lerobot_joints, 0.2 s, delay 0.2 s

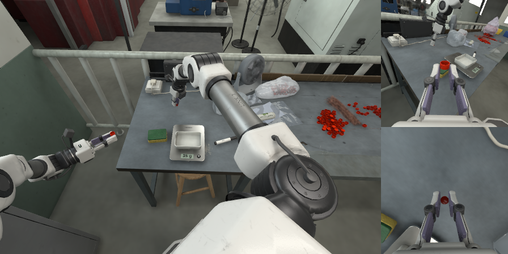R joints 95 24 44 6 -39 -29, 712 -501 61, 23 1 -97, 0 -100 -1, 16. L joints 94 -14 60 98 -77 43, 637 -103 171, 0 -99 -14, -99 -2 15, 17. Torso joints 697. Camera 114 -55 744, 46 -43 -77, -68 -73 0
{"right_j1.pos": 95.5, "right_j2.pos": 24.0, "right_j3.pos": 44.1, "right_j4.pos": 6.0, "right_j5.pos": -38.8, "right_j6.pos": -28.5, "right_grip.pos": 16, "left_j1.pos": 94.1, "left_j2.pos": -13.9, "left_j3.pos": 59.7, "left_j4.pos": 97.6, "left_j5.pos": -76.6, "left_j6.pos": 42.7, "left_grip.pos": 18, "t1.pos": 697.1}

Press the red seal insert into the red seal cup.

{"right_j1.pos": 107.6, "right_j2.pos": 18.4, "right_j3.pos": 58.0, "right_j4.pos": -1.5, "right_j5.pos": -42.3, "right_j6.pos": -17.2, "right_grip.pos": 0, "left_j1.pos": 94.4, "left_j2.pos": -14.0, "left_j3.pos": 60.2, "left_j4.pos": 97.9, "left_j5.pos": -76.4, "left_j6.pos": 44.8, "left_grip.pos": 0, "t1.pos": 697.0}
